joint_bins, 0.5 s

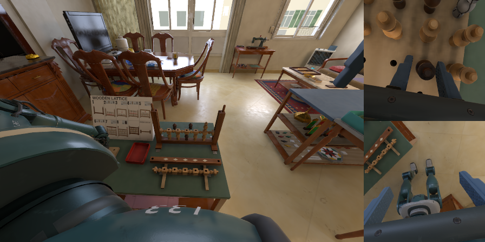R joints 152 27 -121 89 -38 97 -131, 393 -138 590, 0 0 -100, 0 -100 0, 110. L joints 45 87 -99 79 -114 47 -54, 210 679 45, -17 39 -90, 92 39 -1, 38. Torso joints 486. Base. Head 31 41. Camera 102 44 663, 65 39 -65, 52 -86 0

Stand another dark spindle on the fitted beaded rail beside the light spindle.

128 128 128 128 128 128 128 255 128 128 128 128 128 128 128 35 128 128 128 128 128 128
